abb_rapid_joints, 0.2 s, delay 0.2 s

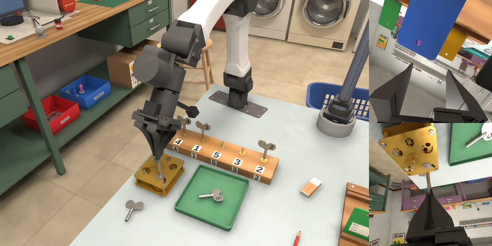R joints 4 11 101 30 86 -5, 493 -263 107, 60 11 -79, -17 99 0, 1. L joints -36 -85 165 26 51 5, 263 311 131, 97 -7 -21, 1 97 -26, 75. Camera 844 100 576, -62 -50 -60, -62 79 -2
T_ROB_R: MoveAbsJ [4.0,11.0,101.2,30.1,86.3,-4.7], vmax, fine, tool0;
T_ROB_R: g_MoveTo 1.2;
T_ROB_L: MoveAbsJ [-36.1,-85.4,165.0,26.4,50.9,5.0], vmax, fine, tool0;
T_ROB_L: g_MoveTo 75.0;

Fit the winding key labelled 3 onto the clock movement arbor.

T_ROB_R: MoveAbsJ [4.0,11.2,101.8,29.4,86.3,-4.7], vmax, fine, tool0;
T_ROB_R: g_MoveTo 0.4;
